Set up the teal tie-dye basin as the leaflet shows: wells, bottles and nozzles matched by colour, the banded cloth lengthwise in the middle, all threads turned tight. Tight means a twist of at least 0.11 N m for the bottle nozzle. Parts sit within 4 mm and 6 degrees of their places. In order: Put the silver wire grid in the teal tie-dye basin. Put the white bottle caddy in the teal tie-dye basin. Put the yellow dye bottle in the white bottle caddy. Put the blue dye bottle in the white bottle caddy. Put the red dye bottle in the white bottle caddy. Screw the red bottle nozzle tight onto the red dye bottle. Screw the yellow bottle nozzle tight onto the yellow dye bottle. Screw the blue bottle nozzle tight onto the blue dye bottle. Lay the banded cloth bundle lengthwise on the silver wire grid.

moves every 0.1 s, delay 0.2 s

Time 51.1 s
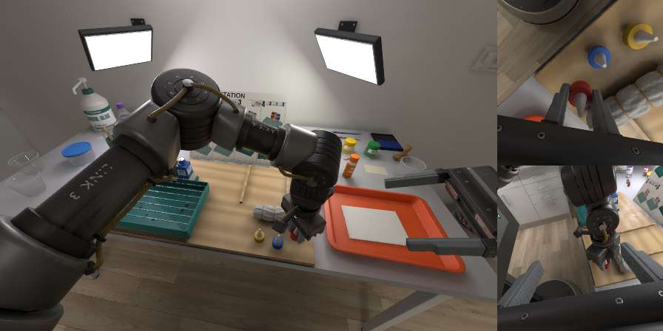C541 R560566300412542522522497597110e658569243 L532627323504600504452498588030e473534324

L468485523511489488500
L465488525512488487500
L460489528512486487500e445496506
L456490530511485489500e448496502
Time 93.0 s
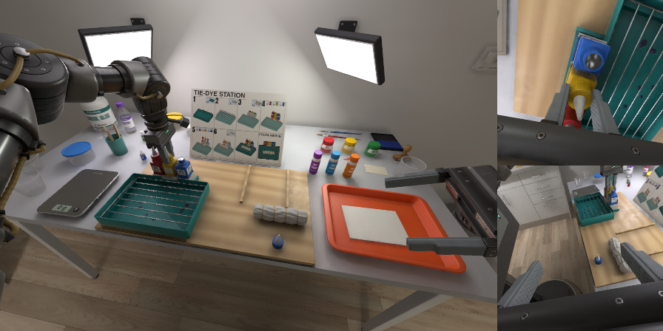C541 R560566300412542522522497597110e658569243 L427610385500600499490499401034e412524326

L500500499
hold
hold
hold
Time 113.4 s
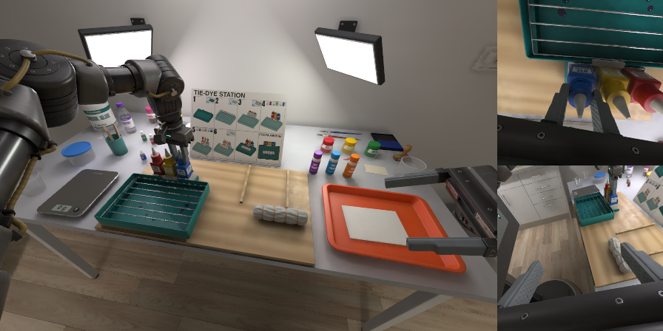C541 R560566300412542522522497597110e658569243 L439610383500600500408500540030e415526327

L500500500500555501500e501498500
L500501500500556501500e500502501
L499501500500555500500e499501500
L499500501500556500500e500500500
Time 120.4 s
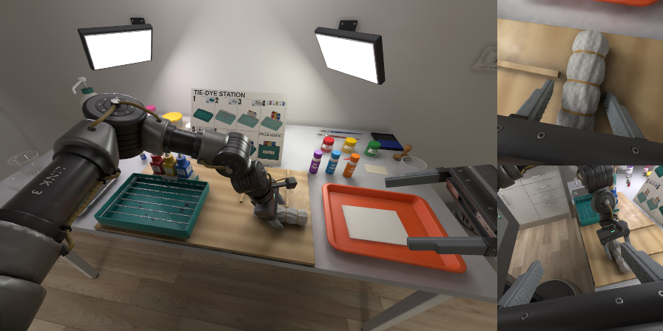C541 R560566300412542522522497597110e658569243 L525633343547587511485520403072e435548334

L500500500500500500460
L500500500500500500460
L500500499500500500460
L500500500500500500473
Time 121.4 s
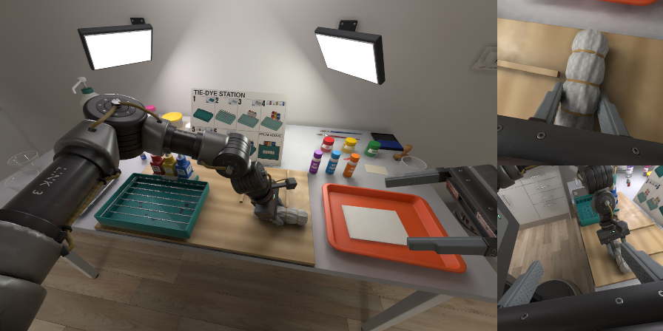C541 R560566300412542522522497597110e658569243 L525633343547587511485520403047e435548334

L489487501
L478487502
L463487505
L451487506
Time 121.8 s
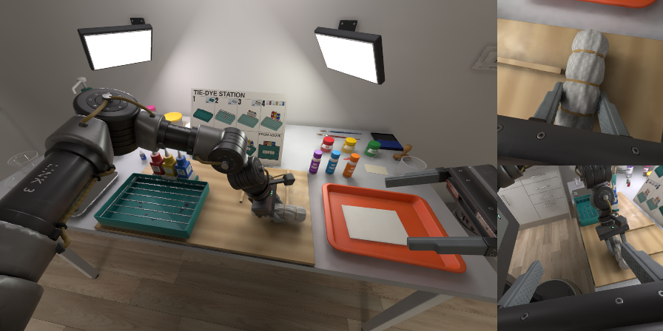C541 R560566300412542522522497597110e658569243 L522629344547587511485521403047e433545334

L446487506e445487489
L446487506
L446487506
L446488506
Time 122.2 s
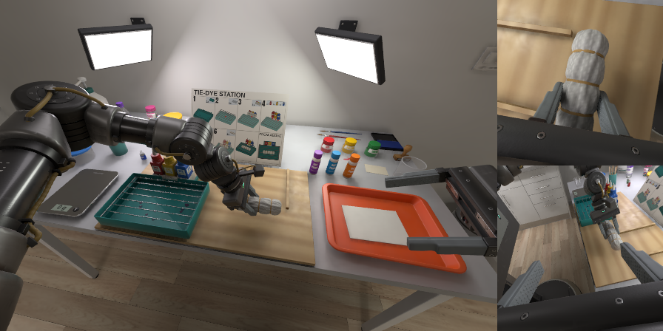C541 R560566300412542522522497597110e658569243 L501623346548587511485521403047e414541330

L446488507
L445488507e453493474
L445487506e457492472
L446488505e461495471
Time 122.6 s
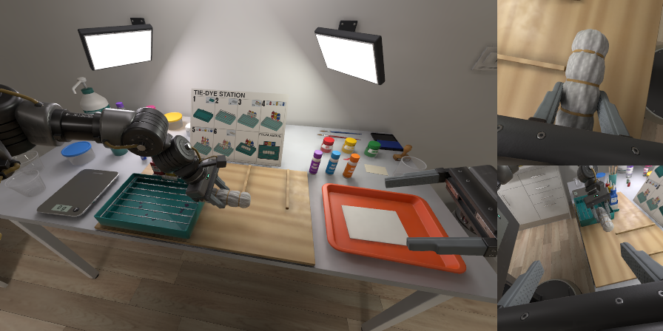C541 R560566300412542522522497597110e658569243 L477618348548587511485521403047e391538321

L447490506e464498471
L451494506e470501474
L462499505e479503481
L476504503e488504489
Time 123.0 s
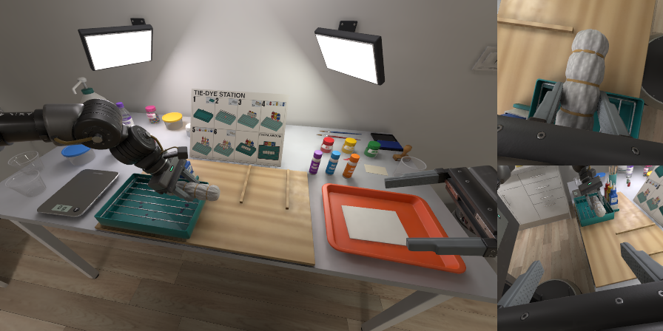C541 R560566300412542522522497597110e658569243 L454614350548587511485521403047e374537309

L489504502e494503495
L497502501e499500499
L500500500
hold
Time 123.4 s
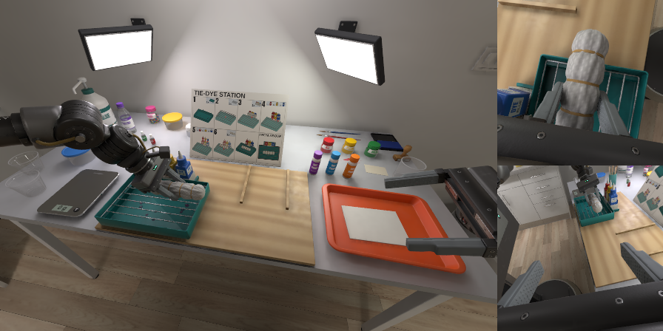C541 R560566300412542522522497597110e658569242 L445615351548587511485521403047e367538302

hold
hold
L492502501
L483504503
L474507504
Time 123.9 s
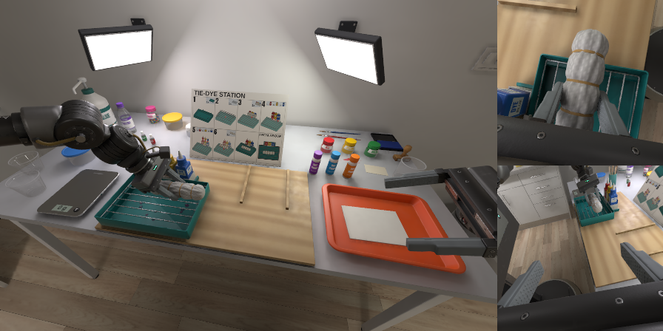C541 R560566300412542522522497597110e658569242 L445615351547587511485521403047e368538303

L467509505500499500500
L466510504
L469510504
L477512504
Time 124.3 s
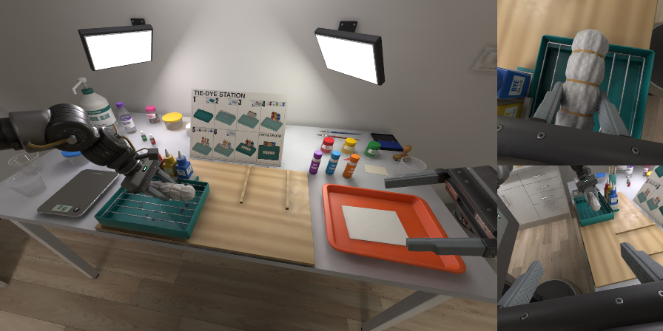C541 R560566300412542522522497597110e658569242 L434618353548587511485521403047e363540298

L486515503
L494514501
L498511500
L500507500
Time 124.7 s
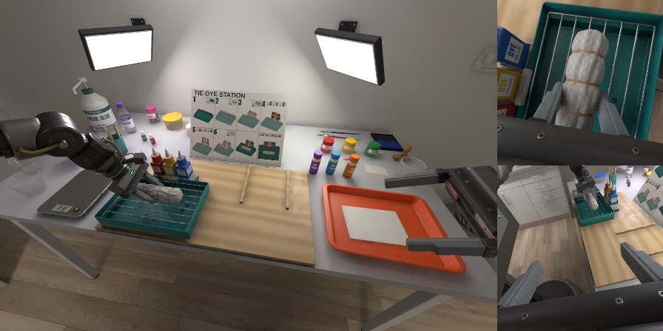C541 R560566300412542522522497597110e658569243 L424623354548587511485521403047e360544295

L500504500
hold
hold
hold
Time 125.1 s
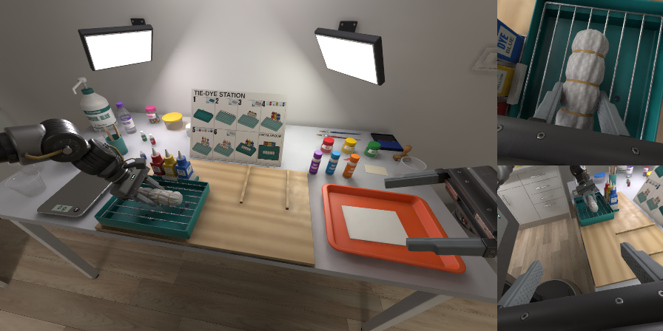C541 R560566300412542522522497597110e658569243 L424627354548587512485521403047e360545295

L500500500499500500515
hold
hold
hold
hold
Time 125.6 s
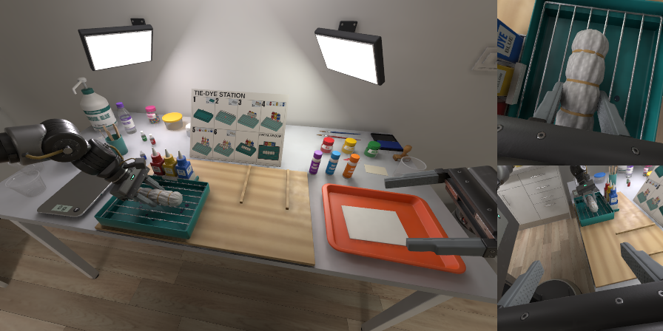C541 R560566300412542522522497597110e658569243 L424627354548587511485520403049e360545296

hold
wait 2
L495489498
L488477497e492489488
L483464495e491484484
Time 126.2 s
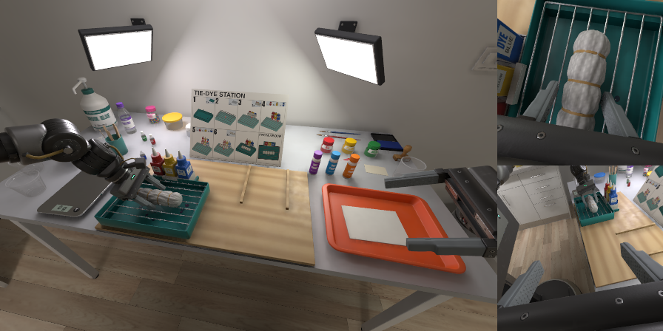C541 R560566300412542522522497597110e658569242 L423626354548587511485520403062e360545296

L480456495e491481482
L480452495
L480453495
L484461496
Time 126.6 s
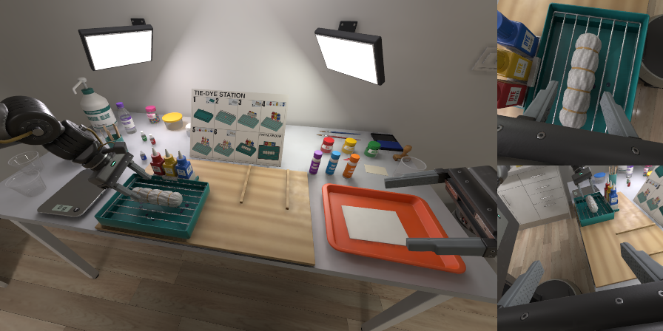C541 R560566300412542522522497597110e658569243 L416610353548587511486520403062e357539289

L488470498
L494484499
hold
L500500500
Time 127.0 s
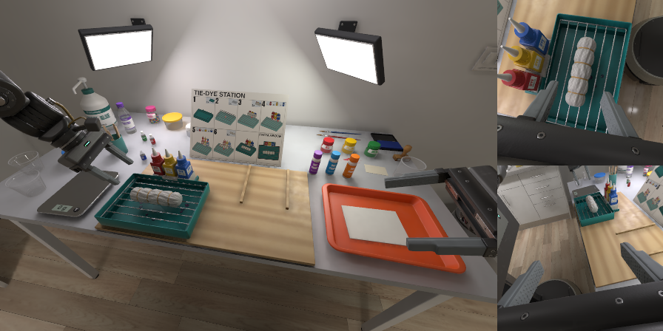C541 R560566300412542522522497597110e658569243 L409594351548587511486520403062e355534284

hold
hold
hold
hold
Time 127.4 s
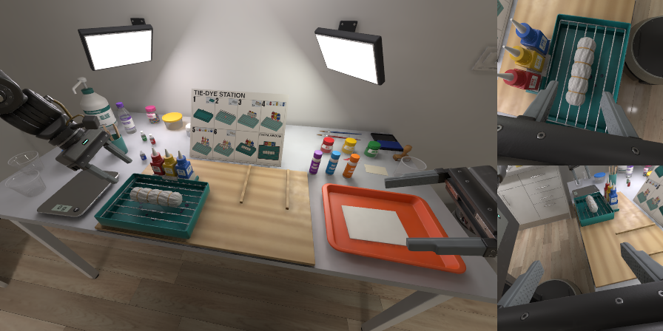C541 R560566300412542522522497597110e658569243 L409594351548587511485520403062e355533284

hold
hold
hold
hold
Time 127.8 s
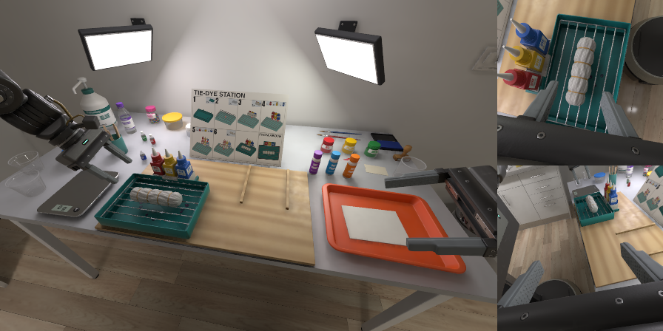C541 R560566300412542522522497597110e658569243 L409594351548587511485520403062e355533284

hold
hold
hold
hold
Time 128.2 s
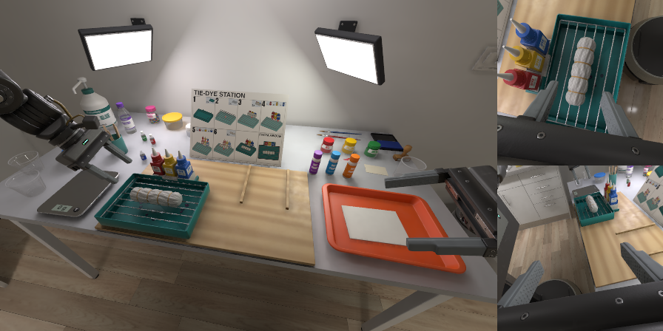C541 R560566300412542522522497597110e658569243 L409594351548587511485520403062e355533284

done
